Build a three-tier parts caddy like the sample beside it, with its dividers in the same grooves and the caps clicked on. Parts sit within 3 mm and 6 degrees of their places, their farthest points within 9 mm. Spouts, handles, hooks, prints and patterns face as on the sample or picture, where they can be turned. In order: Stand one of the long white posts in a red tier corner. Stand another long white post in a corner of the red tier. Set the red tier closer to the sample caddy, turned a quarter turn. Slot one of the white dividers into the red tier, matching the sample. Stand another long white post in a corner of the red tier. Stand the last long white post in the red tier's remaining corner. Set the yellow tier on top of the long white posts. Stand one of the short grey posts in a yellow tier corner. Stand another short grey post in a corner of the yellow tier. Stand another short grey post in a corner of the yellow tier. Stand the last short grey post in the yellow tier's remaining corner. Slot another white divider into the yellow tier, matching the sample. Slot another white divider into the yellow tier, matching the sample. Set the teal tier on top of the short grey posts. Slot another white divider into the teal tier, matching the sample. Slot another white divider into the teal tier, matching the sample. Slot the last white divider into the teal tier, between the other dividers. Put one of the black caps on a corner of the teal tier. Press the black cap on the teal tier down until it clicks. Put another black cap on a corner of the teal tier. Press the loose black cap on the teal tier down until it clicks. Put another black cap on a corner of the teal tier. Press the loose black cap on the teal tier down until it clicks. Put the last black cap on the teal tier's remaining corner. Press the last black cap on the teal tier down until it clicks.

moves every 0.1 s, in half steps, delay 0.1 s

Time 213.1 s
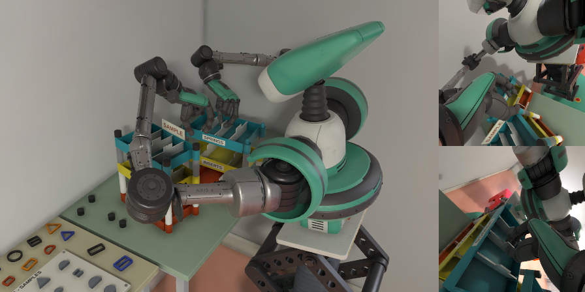C532 R513683572489595469589496455004t514537625i524556626m506556626r489543556l478542551e568654625 L494661520507600506410509458023t515472624i524434625m506434625r490460566l479460559e473652437

R503474500r500499504l500499503
R504466507500510500500i500505500r500498507l501498505e511482503
R509462514500522500500t501499500l500499503
R516466524500532500500r500500504
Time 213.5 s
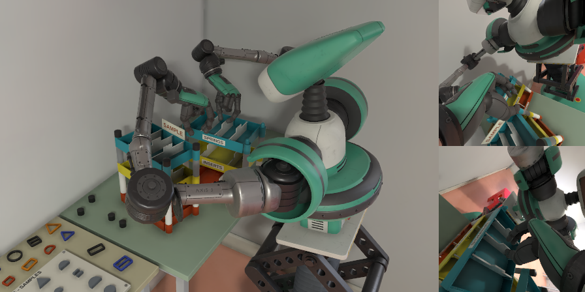C532 R514678573488595470587496452016t514531624i524563626m506562626r490541561l478540555e569652625 L494661520507600506410509458023t515472624i524434625m506434625r490460566l479460559e473652437

R519472529500536500500r500500502l500500502
R521478533500538500500r500500502
R519480535500538500500r500500502
R522482535499538499500l501500502
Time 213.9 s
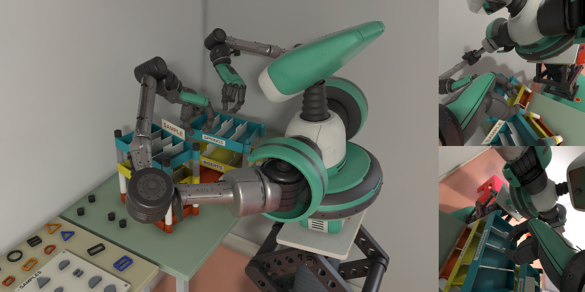C532 R517672579481595474572496431016t515531624i524563626m506562626r490541565l478540557e579651627 L494661520507600506410509458023t515472624i524434625m506434625r490460566l479460559e473652437

R521484533499538499500r500500501
R519486532500536500500
R515488528500530500500l500499501e548496502
R509492517500518500500
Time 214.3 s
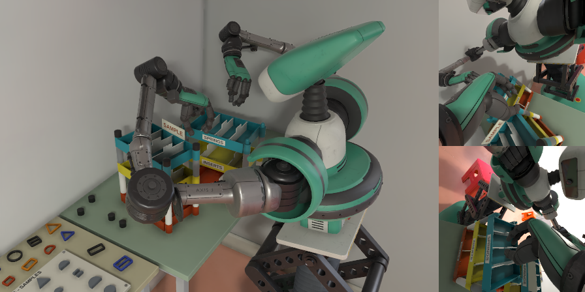C532 R521669587474595480550495414016t515531624i524563626m506562626r490541566l479539559e594651629 L494661520507600506410509458023t515472624i524434625m506434625r490460566l479460559e473652437

hold
hold
hold
hold
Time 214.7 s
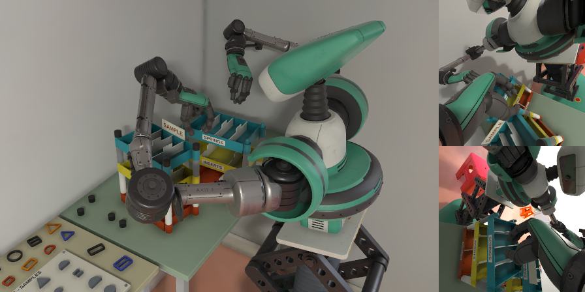C532 R522669588474595481548495412016t515531624i524563626m506562626r490541566l478539560e595651629 L494661520507600506410509458023t515472624i524434625m506434625r490460566l479460559e473652437

hold
L487506490500494500500t500506500i500494500m500494500
L467512480500486500500t500507500i500493500m500492500
L441524463497476500500
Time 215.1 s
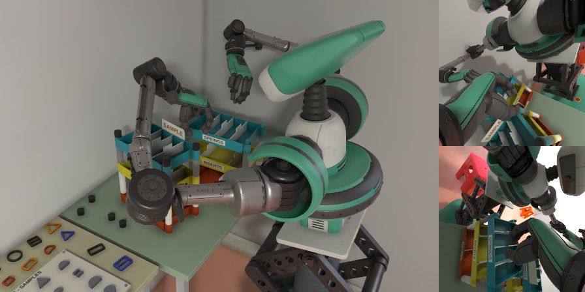C532 R522669588474595481548495412016t515531624i524563626m506562626r490541566l478539560e595651629 L492661519507600506411509456029t515475624i524431625m506431625r490460566l479460559e474652436

L421530453497470500500t500503500m500497500
L409536444497466500500
L405536443499464501500
L405538443497462500500
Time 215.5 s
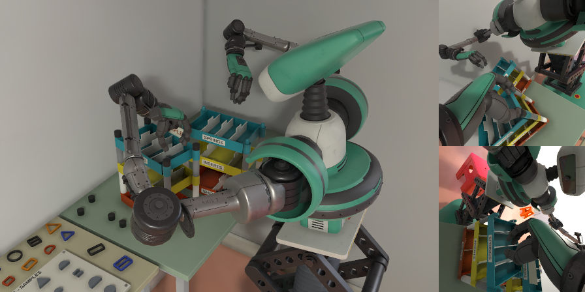C532 R522669588474595481548495412016t515531624i524563626m506562626r490541566l478539560e595651629 L474669508506600506424508435038t515479624i524427625m507426625r490460566l479460559e479657423

L404540450497462500500e524504460
L401546462496462502500
L400552477496462502500
L404558500496462502500
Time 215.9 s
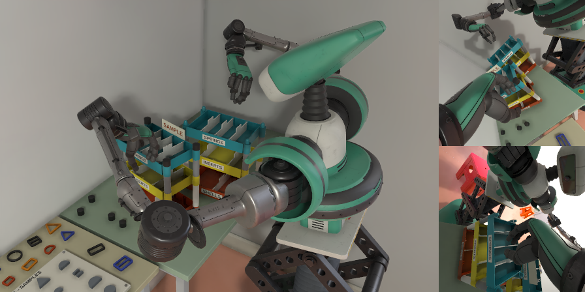C532 R522669587474595481548495412016t515531624i524563626m506562626r490541566l478539560e595651629 L454678499505600505445507417038t515480624i524427625m507426625r490460566l479460559e483658417

L407562519497464503500
L413566536497464503500
L418566549499462501500e477512539
L421566557499462501500e476510546
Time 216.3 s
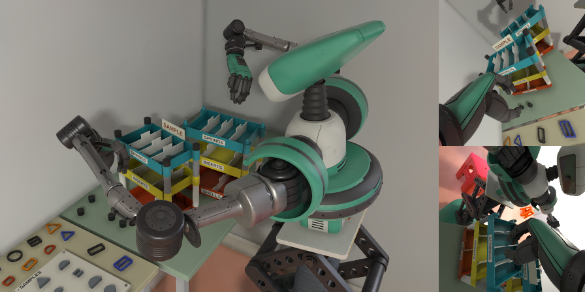C532 R522669588474595481548495412016t515531624i524563626m506562626r490541566l478539560e595651629 L438690503503600504465505407038t515480624i524427625m507426625r490460566l479460559e480661421

L421566560497462503500
L422566561497462503500
L424568560499462501500
L424566560499462501500
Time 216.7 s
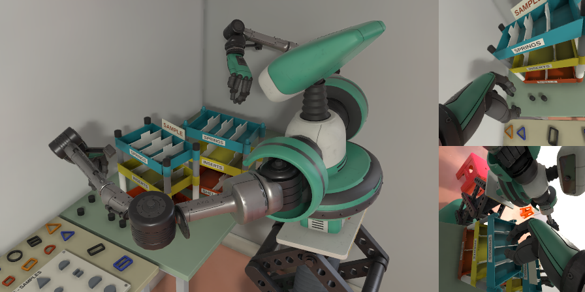C532 R522669588474595481548495412016t515531624i524563626m506562626r490541566l478539560e595651629 L420705516502600502494503400038t515480624i524427625m507426625r490460566l479460559e474665435

L425570559497462503500
L432578554497462503500
L442586550497464503500e492522567
L457594539499464501500e496524554
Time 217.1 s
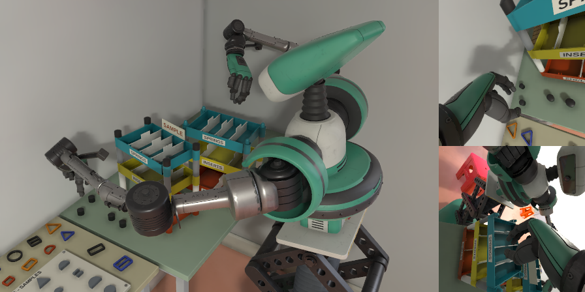C532 R522669588474595481548495412016t515531624i524563626m506562626r490541566l478539560e595651629 L407719524502600501517500402038t515480624i524427625m507426625r490460566l479460559e472668446

L470594529500466503500
L483578517500476503500
L495554509500486503500
L500526506
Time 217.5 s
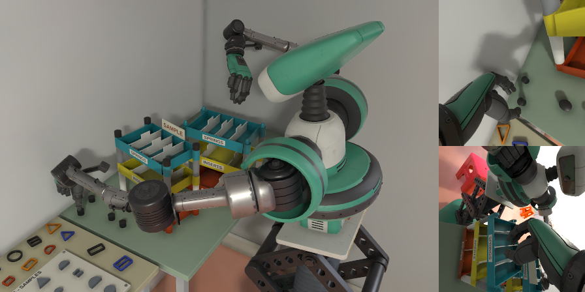C532 R522669588474595481548495412016t515531624i524563626m506562626r490541566l478539560e595651629 L401737529501600500537499407038t515480624i524427625m507426625r490460566l479460559e472675455

L503510503
hold
hold
L501512501t500496500i500503500m500502500
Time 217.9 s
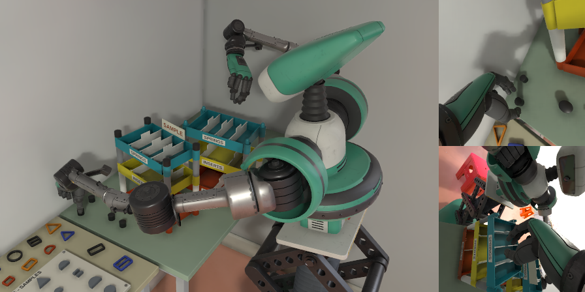C532 R522669588474595481548495412016t515531624i524563626m506562626r490541566l478539560e595651629 L401738529501600500538500407038t515480624i524427625m507426625r490460566l479460559e472675455

L504524501t500494500i500505500m500505500
L504528501i500505500
L503518500t500495500i500505500m500505500
L501508501t500496500i500505500m500505500
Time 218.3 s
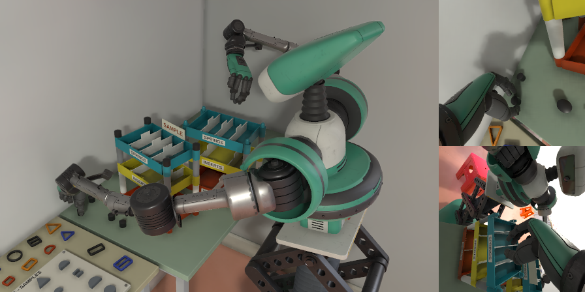C532 R522669588474595481548495412016t515531624i524563626m506562626r490541566l478539560e595651629 L402743529501600500538499407027t515474624i524432625m506431625r490460566l479460559e472677456

L500502500t500496500i500505500m500505500
Lt500496500i500505500m500505500
Lt500496500i500505500m500505500
Lt500496500i500506500m500505500
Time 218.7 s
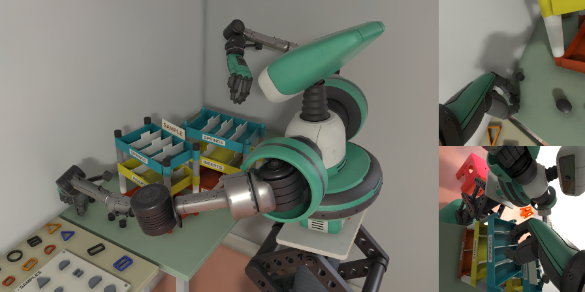C532 R522669588474595481548495412016t515531624i524563626m506562626r490541566l478539560e595651629 L402744529500600500538500407018t515470625i524438626m506437625r490460566l479460559e472678456

L500496500t500498499i500502499m500501499
L501480499t501492497i499503498m500502498r500499499l500500499
L500460500t501486496i499505498m499504498r500500497l500500497
L500428500t501485495i499506498m499506498
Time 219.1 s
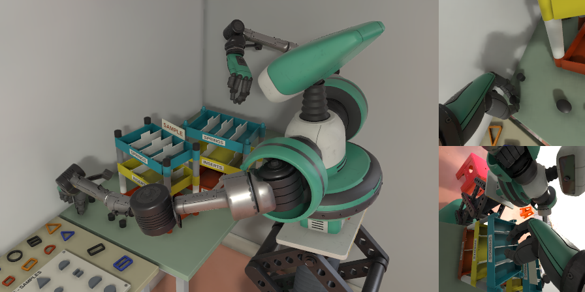C532 R522669588474595481548495412016t515531624i524563626m506562626r490541566l478539560e595651629 L402741529500600500538500407015t515469624i524439625m507438625r490460565l479460559e472677456

L500406500t501487496i499507498r500500497e492456482
L500388500m500507497r500500497l501499498e491446483
L500384500i498508498l501499498
L501382499r500500497l501499498
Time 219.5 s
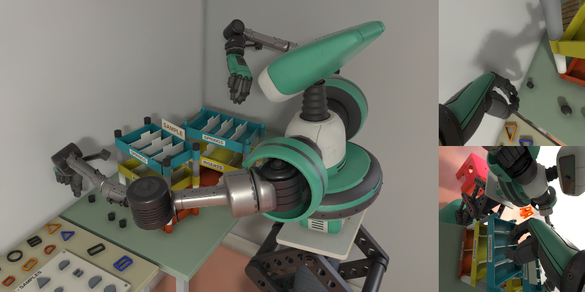C532 R522669588474595481548495412016t515531624i524563626m506562626r490541566l478539560e595651629 L401719529500600500538500407013t516467624i524439625m506438625r490460561l479460555e471667452

L500382500l500500498
L500384500m500506498r500499497l500500498
L501384501
L504384501t500487496l500499498e500446511
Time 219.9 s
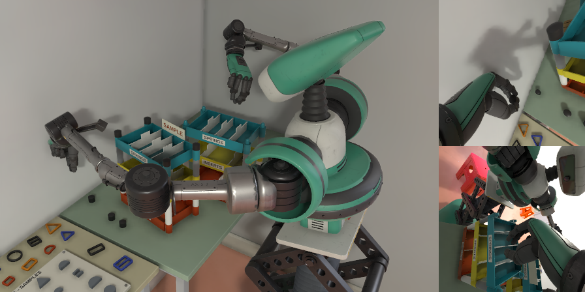C532 R522669588474595481548495412016t515531624i524563626m506562626r490541566l478539560e595651629 L401698529500600500538500407013t516467624i524440626m506438625r490460558l479459553e470660451

L507386504e501446520
L519396509r500499499e503450514
L530410515
L547432523
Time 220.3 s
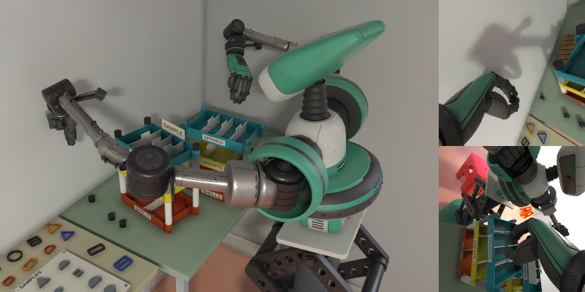C532 R522669588474595481548495412016t515531624i524563626m506562626r490541566l478539560e595651629 L405674531500600500538500407013t515467624i524440626m506438625r490459557l478458551e471648454

L560446530r499499499
L576466539
L590480544
L602490550e502488486
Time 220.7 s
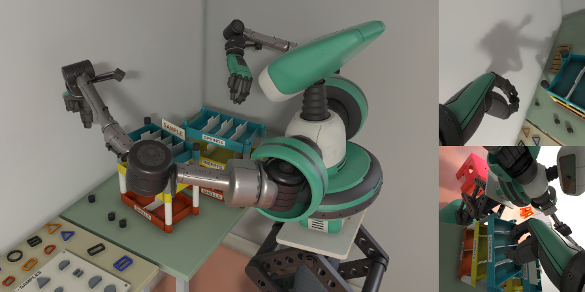C532 R522669588474595481548495412016t515531624i524563626m506562626r490541566l478539560e595651629 L417667537500600500538500407013t515467624i524440626m506438625r490458556l478458551e471645452

L605494552
L605498552
L605498552
L605498552
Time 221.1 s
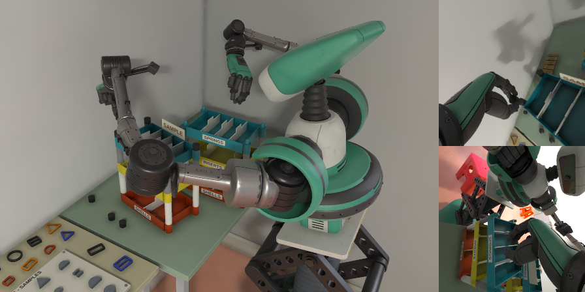C532 R522669588474595481548495412016t515531624i524563626m506562626r490541566l478539560e595651629 L438666548500600500538500407013t515467624i524440626m506438625r490458556l478458551e472644450

L605498552e502480524
L605498552e504476531
L603498551e504478537
L605502552e504482542
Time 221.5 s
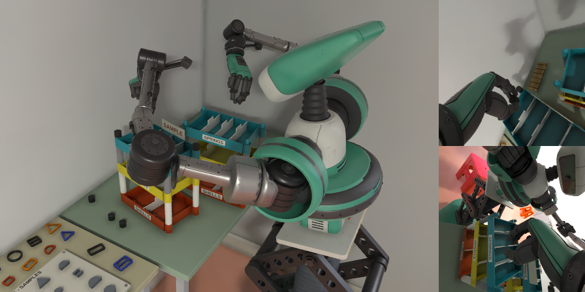C532 R522668588474595481548495412016t515531624i524563626m506562626r490541566l478539560e595651629 L461665560500600500538500407013t515467624i524440626m506438625r490458556l478458551e472639456

L602512550e505484547
L587526544
L569540535
L542544520
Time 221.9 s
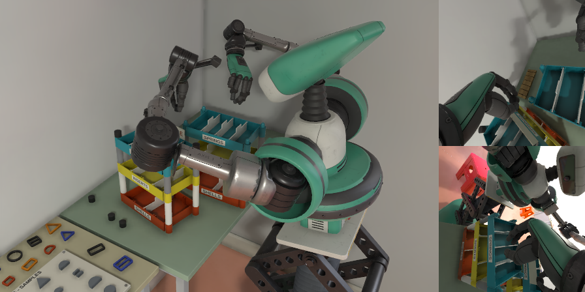C532 R522669588474595481548495412016t515531624i524563626m506562626r490541566l478539560e595651629 L478669569500600499538499408013t515467624i524440626m506438625r490458556l478458551e473637463

L519540507
R501500499 L503524500
Lt500488496r500499500
hold
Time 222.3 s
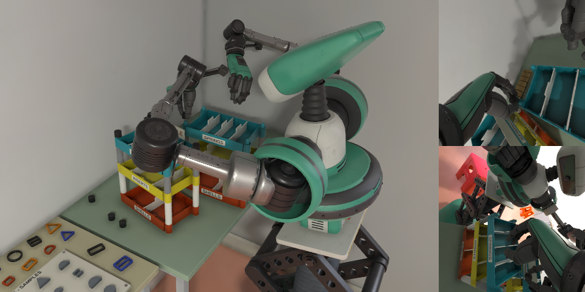C532 R522669588474595481548495412016t515531624i524563626m506562626r490541566l478539560e595651629 L482676570500600500538500407013t515467624i524440626m506438625r490458556l478458551e473639466

hold
L501506499
L501514496499500499500
L501520496
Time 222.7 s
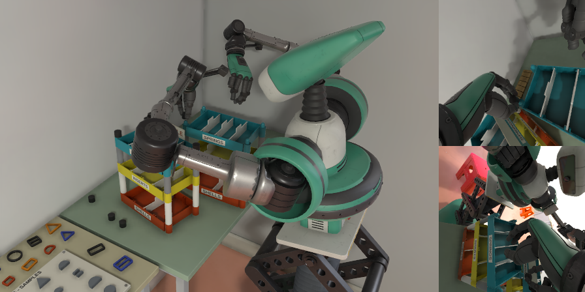C532 R522669588474595481548495412016t515531624i524563626m506562626r490541566l478539560e595651629 L482677570501600499538499407013t514468624i524440626m506438625r490457556l478458551e473640465

L501522499
L500522500
L500522500
L500514500
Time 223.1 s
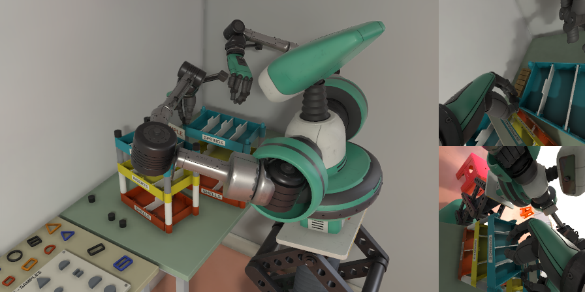C532 R522669588474595481548495412016t515531624i524563626m506562626r490541566l478539560e595651629 L482681570501600499538499407013t515467624i524440626m506438625r490457556l478458551e472642465

hold
hold
L500500500t501491498i499505498m500505498
L500498500t500497499i500502499m500502499
Lt500501500i500499500m500499500
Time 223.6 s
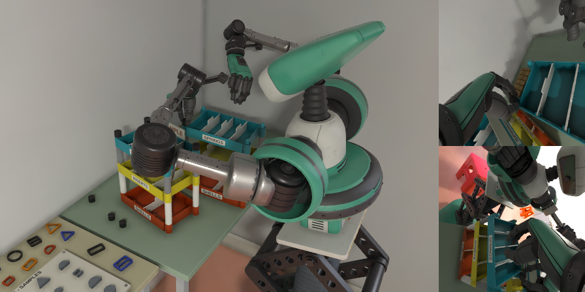C532 R522669588474595481548495412016t515531624i524563626m506562626r490541566l478539560e595651629 L482682570501600499538499407014t515468624i523440625m506439625r490457556l478458551e472642465

L501498499t500501500i500499500m500498500
L501496499t500501500i500498500m500498500
L500492500t500502500i500497500m500497500
L499478499t500505500i500493500m500495500r500501501l500501501e504482498
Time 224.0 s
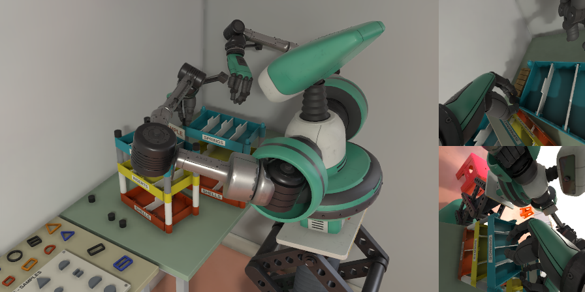C532 R522669588474595481548495412016t515531624i524563626m506562626r490541566l478539560e595651629 L482681570501600499538499407018t514470624i524438625m506436625r490457556l478458551e472642465

L497466497i500493500m500495500r500502504l500502504e504482498
L499472499i500496500m500497500r500501503l500501503e503488500
Lr500501507l501501505e502496504
L500498500t501500500l501501504
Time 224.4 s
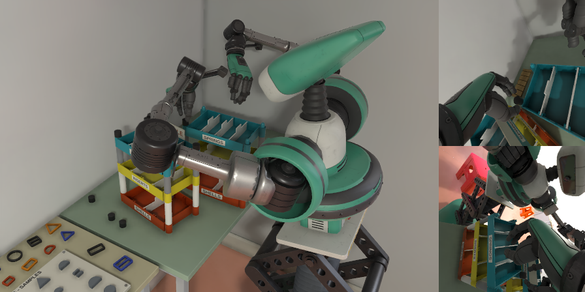C532 R522669588474595481548495412016t515531624i524563626m506562626r490541566l478539560e595651629 L482676570501600499538499407028t514474624i524431625m506431625r490459559l478460554e473640465

Ll501501504
Lt501498500i500503500m500502500r500500503
L501500499t500496500i500505500m500504500
L500502500501500501500i500505500l500500501
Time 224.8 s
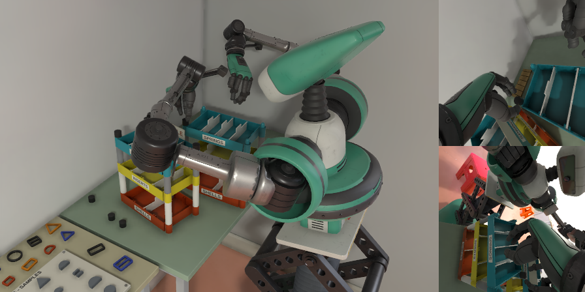C532 R522669588474595481548495412016t515531624i524563626m506562626r490541566l478539560e595651629 L482676570501600499538499407026t515474624i524433625m506432625r490460565l479461559e473639465

L500502500t500497500i500505500m500504500
Lt500497500i500505500m500504500
Lt500497500i500505500m500504500
L501502499t500497500i500505500m500504500
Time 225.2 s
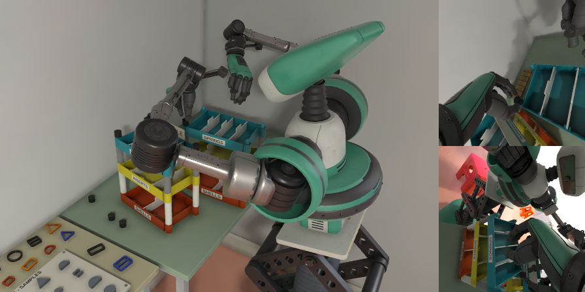C532 R522669588474595481548495412016t515531624i524563626m506562626r490541566l478539560e595651629 L482677570500600500538500407016t515469624i524440626m506438625r490460566l478461560e473639465

Lt500497501i500506500m500504501
L500506500t500497501i500506500m500504501
L499512501t500496500i500506500m500505500
L499520501t500494500m500506500
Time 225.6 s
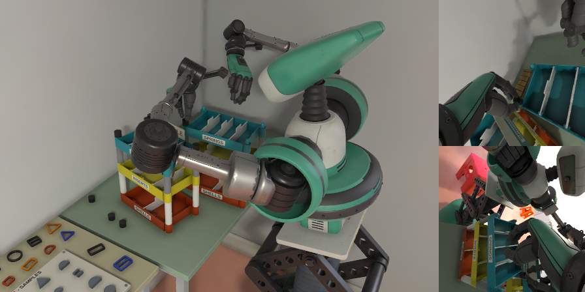C532 R522669588474595481548495412016t515531624i524563626m506562626r490541566l478539560e595651629 L482678570500600500538500407007t515466625i524446626m506442626r490460566l478461560e473640465

L500526500t500494500m500506500
L501536499t500494500
L503544500t500493498i499502499m500503499
L501550499t501481493i498507497m500508496r500500498l501499498
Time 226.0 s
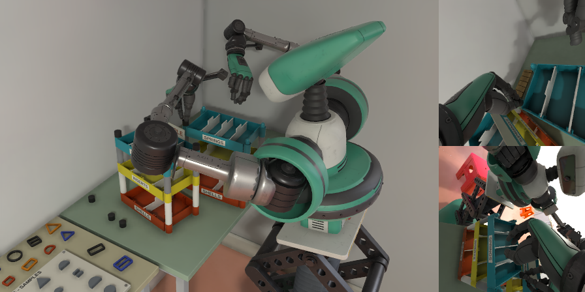C532 R522669587474595481548496412016t515531624i524563626m506562626r490541566l478539560e595651629 L481678571499600501538502408001t515464626i524450626m506446625r490460566l478461560e472641465

L501550499t503471487i497511495m499512494r500500497
L501550499t504468485i495515493m499514493l501500497
L496502504500500500500r500500497l500500497
L494502506i494515494r500500497
